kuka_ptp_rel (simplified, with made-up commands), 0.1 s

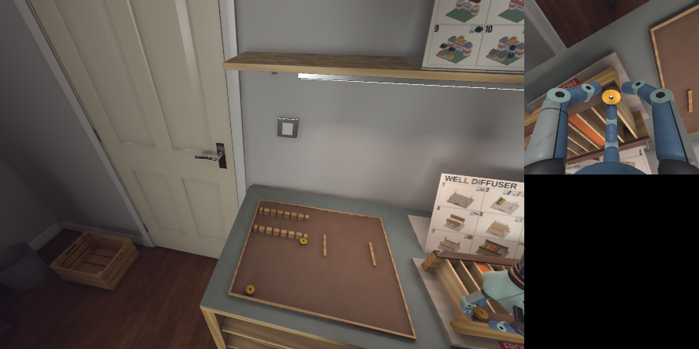R joints 33 22 111 3 43 -70, 376 -249 992, -1 -1 -100, 82 57 -1, 36, tips 0 -26 146, 22 13 146, -23 13 146. Torso joints 307. Base. Camera 55 229 1574, 78 18 -60, 22 -98 0

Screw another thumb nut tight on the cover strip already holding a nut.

PTP_REL {A1 -0.01, A2 -0.08, A3 0.15, A4 0.01, A5 -0.23, A6 -11.56}
GRIP(36.5)
